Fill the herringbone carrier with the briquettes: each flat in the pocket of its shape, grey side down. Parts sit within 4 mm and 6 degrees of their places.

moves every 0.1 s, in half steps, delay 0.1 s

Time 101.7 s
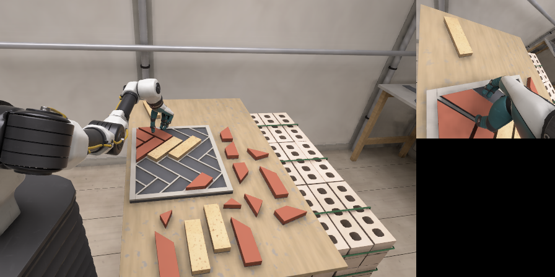C535 R463662505488598481555522581054t515512624i524580625m506580625r490543556l478542551e436618417

R552464452502526498500t500490500r500498506l500499504
R567478439504532498500r500499504l501498504
R573490433504536500500l501499506
R577494434504538500500r500500502
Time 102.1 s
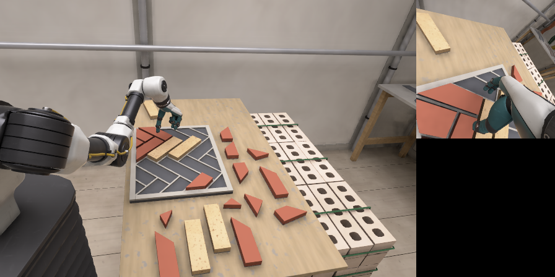C535 R476657494485598487572520567074t515502624i524591625m506591625r490540561l479539556e442627410

R577498434502540498500t500501500r500500502
R577498432502540498500r500500502
R575498431504538496500r500500502
R577498432504538496500r500500502
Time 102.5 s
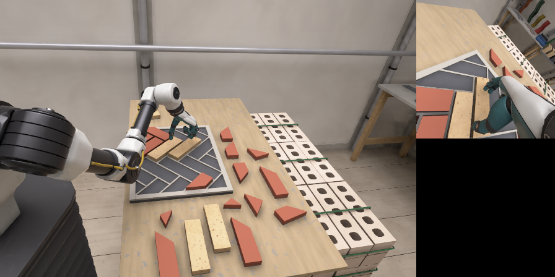C535 R493657480484599495588517544074t515502624i524591625m506591625r490540564l479539559e452634401

R577498432502538496500r500500502
R577496432502538496500
R575498431502538496500
R577498432502540496500
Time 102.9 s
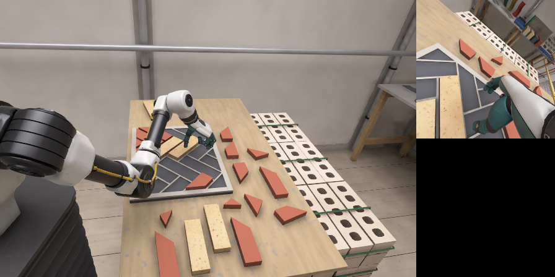C535 R510657466486599502597514518074t515502624i524591625m506591625r490540566l479539559e464637391

R575496433502540496500
R577496434502540496500
R575498433502538496500
R575498433500538494500
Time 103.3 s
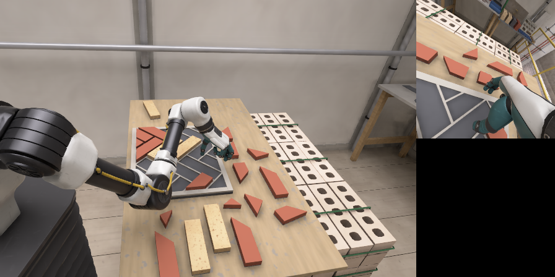C535 R527657452490599508599511490074t515502624i524591625m506591625r490540566l479539559e477635381

R575496433500538494500
R577496434500538496500
R577496434500538496500
R575496433500538494500
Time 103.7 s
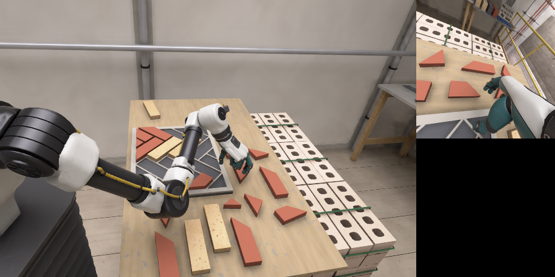C535 R544657438496599511592508463074t515502624i524591625m506591625r490540566l479539559e488630372

R575498433500538494500
R575498435500538494500
R575496433498540494500
R575496433498540494500
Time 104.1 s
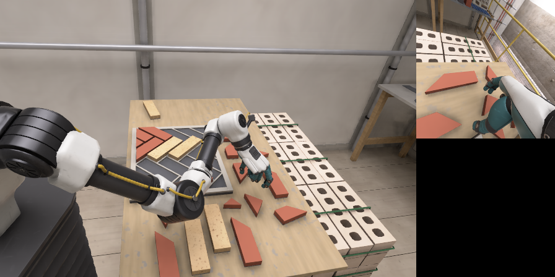C535 R560657424503599511578505438074t515502624i524591625m506591625r490540566l479539559e496624366

R575498435498538494500
R573504437498538494500
R571512439498536496500
R564518443498534496500
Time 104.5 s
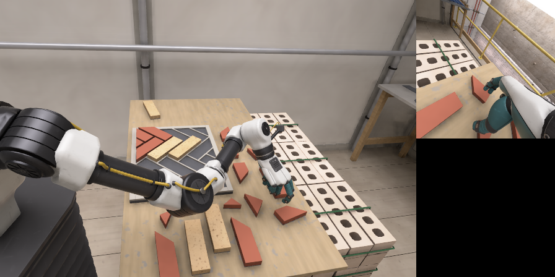C535 R577659410509599509558502419074t515502624i524591625m506591625r490540566l479539559e500618369

R549518456498526496500
R532516470498518496500
R513508485
R498500496498502498500
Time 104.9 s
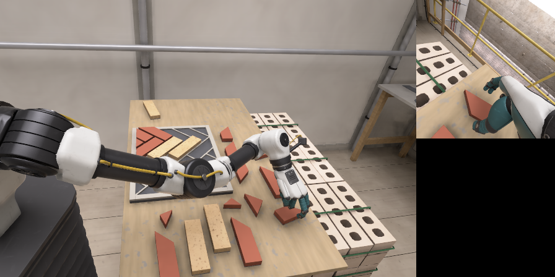C535 R586662404511599507546501411074t515502624i524591625m506591625r490540566l479539559e500614376

hold
hold
hold
hold
R492496497
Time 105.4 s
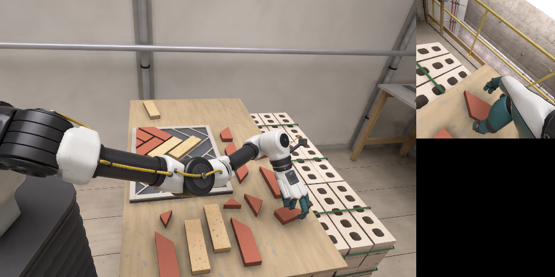C535 R586662404512599506546500411074t515502624i524591625m506591625r490540566l479539559e500614377

hold
hold
R494496500
hold
hold
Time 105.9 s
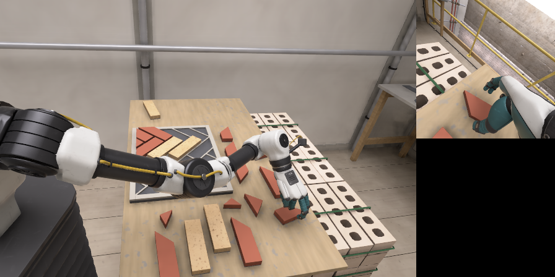C535 R586663404512599506546500411074t515502624i524591625m506591625r490540566l479539559e500614376

R492508499t500505500i500495500m500495500
R490522499
R490530499t500505500i500495500m500495500
R494528498500500498500t500504500i500495500m500495500
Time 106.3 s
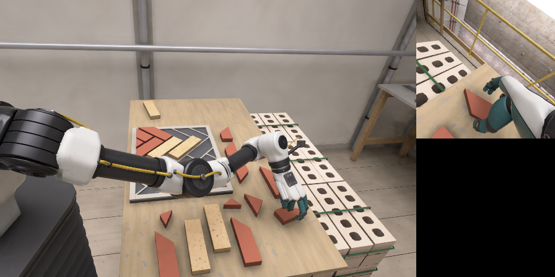C535 R585666404512599506546500411065t515506624i524587625m506587625r490540566l479539559e499615377

R494522498t500504500i500495500m500495500
R494514500t500504500i500495500m500495500
R494504500t500504500i500495500m500495500
Rt500504500i500495500m500495500
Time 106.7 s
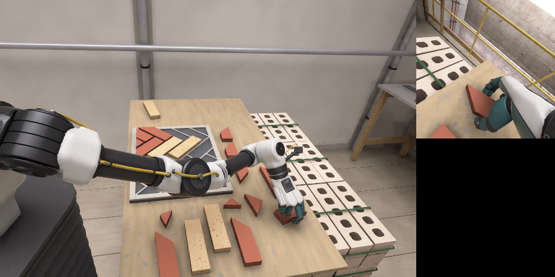C535 R585671404512599506546500411056t515510624i524582625m506582625r490540566l479539559e498615379

Rt500504500i500495500m500495500
Rt500504500i500501500m500501500
Rt500504500
Rt500506499i499496499m500496499
Rt501519497i499488499m500489498r500500498l500501498
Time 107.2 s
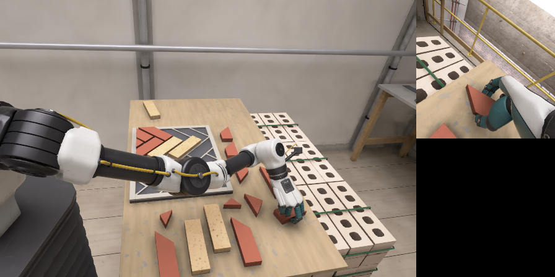C535 R585671404512599506546500411047t515516624i524579625m506579625r490540566l479539559e498615379

Rt502530492i499482497m499483495r500500497l500500497
Rt503533491i499483497m499483495r500500497l501500497
Rt503535490i498482496m499483495r500500497l501500498
R494494498r500500497l501501498
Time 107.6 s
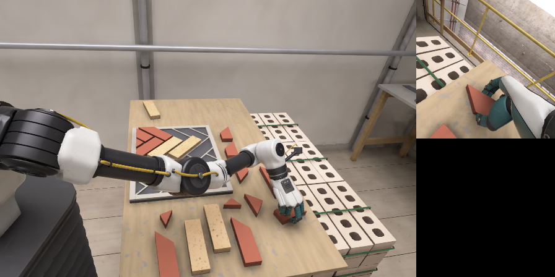C535 R585671404512599506546500411044t515517624i524576625m506576625r490540563l479539556e498615379

R494492496r500500497l500500498
Rr500500497l500500498
hold
Rm500483495r500501497l500501498
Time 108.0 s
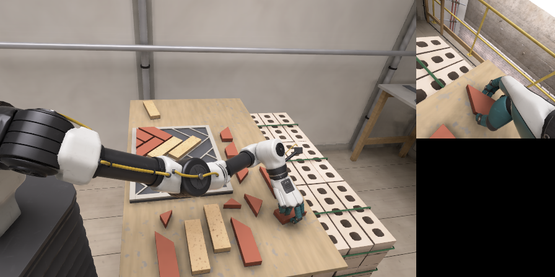C535 R585671404512599506546500411043t515517624i523576625m506576625r490540559l479540554e498616378

hold
R494486500
R494472500r499501499l500501499
R492456501500498500500
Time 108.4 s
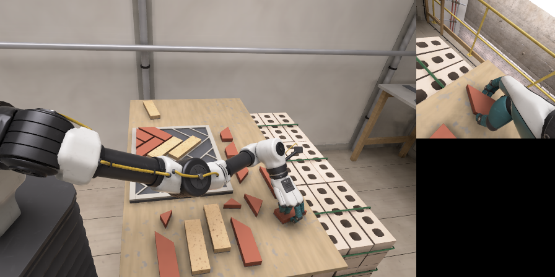C535 R585669404513599506546500411043t515517624i523576625m506576625r490541557l479541552e498616378

R487444507502492500500
R483444517502484500500r500502499
R476456526502472500500
R467470536500464502500
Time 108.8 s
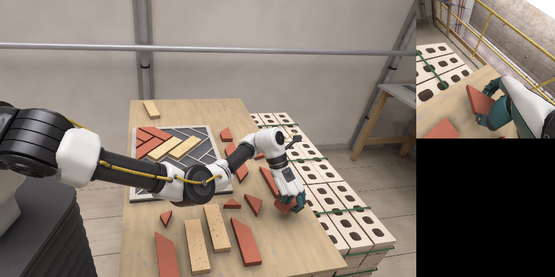C535 R582659408512599509556501417043t515517624i523576625m506576625r490543556l478541551e501617369

R465478539500462502500
R467484540502462502500
R467488538502462502500
R467492536502460502500
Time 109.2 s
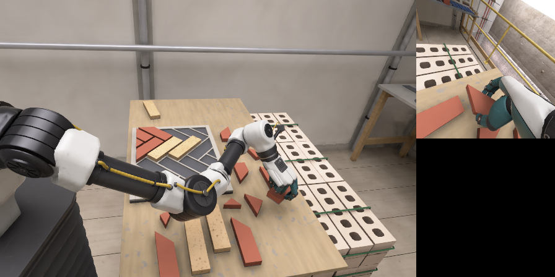C535 R575656416508599512577502436043t515517624i523576625m506576625r490543556l478541551e502618362

R465494535502460502500
R467496534502462502500
R467496534502462502500
R466496532502460502500
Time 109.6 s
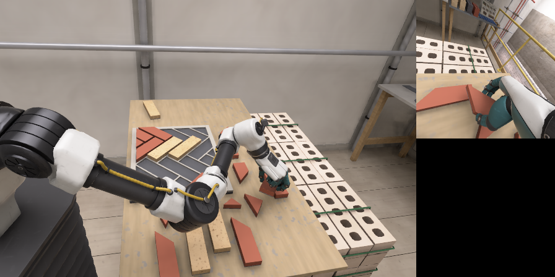C535 R569656423502599514592503460043t515517624i523576625m506576625r490543556l478541551e503618356

R466496532500460502500
R466496530500460502500
R466496528502462502500
R466496526502462502500
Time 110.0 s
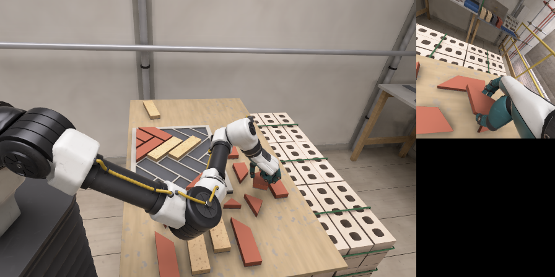C535 R562656429497599514599505488043t515517624i523576625m506576625r490543556l478541551e504616350

R468496526500462502500
R466496526500460502500
R466494524500460502500
R466496522500462504500
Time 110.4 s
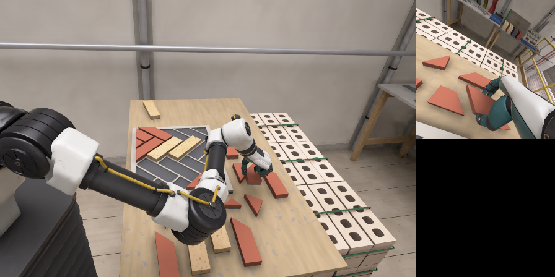C535 R556656434492599513599506514043t515517624i523576625m506576625r490543556l478541551e506614347

R466496520500462504500
R464496519500462502500
R465496517500462502500
R463496517500462502500
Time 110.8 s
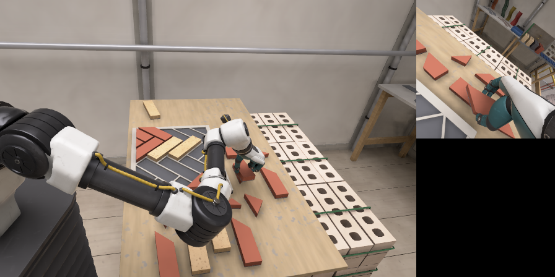C535 R548656438487599509590508544043t515517624i523576625m506576625r490543556l478541551e509609344

R465496515500462502500
R465496513500460502500
R465496511498460502500
R463496511498462502500
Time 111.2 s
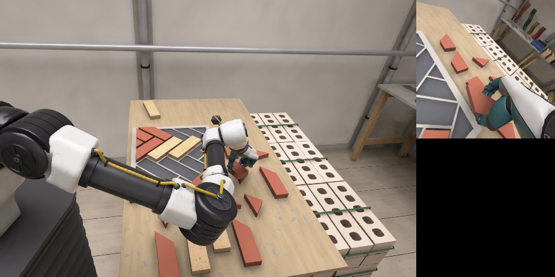C535 R540656440484599504573510567043t515517624i523576625m506576625r490543556l478541551e511604342

R463496511500462502500
R463496509500462502500
R463498507498462500500
R462496505498462500500
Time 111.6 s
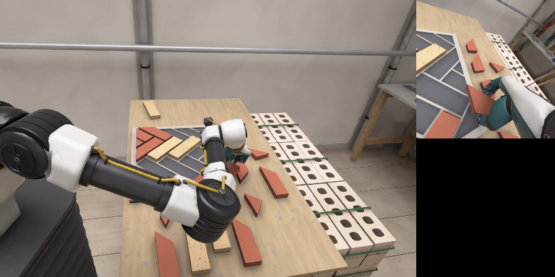C535 R534656442482598499555511583043t515517624i523576625m506576625r490543556l478541551e511602342

R462496503498460502500
R462496503498460502500
R462496503498462502500
R460496499498462500500
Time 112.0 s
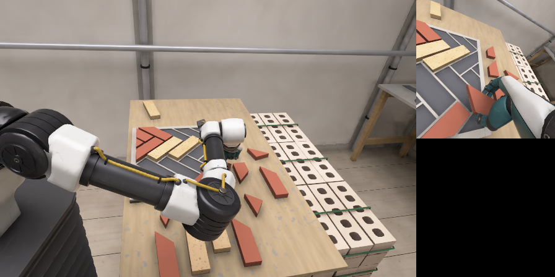C535 R525656442483598491525513596043t515517624i523576625m506576625r490543556l478541551e511602343

R460496497498462500500
R460498497498462500500
R460498497498462502500
R460498495498462502500
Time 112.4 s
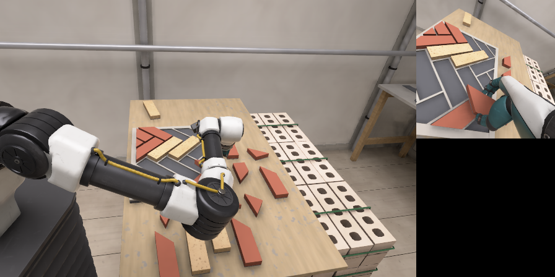C535 R517656441487598486497514599043t515517624i523576625m506576625r490543556l478541551e511604345

R460496493498460500500
R459496491498460500500
R459496489498462500500
R459498487498462500500
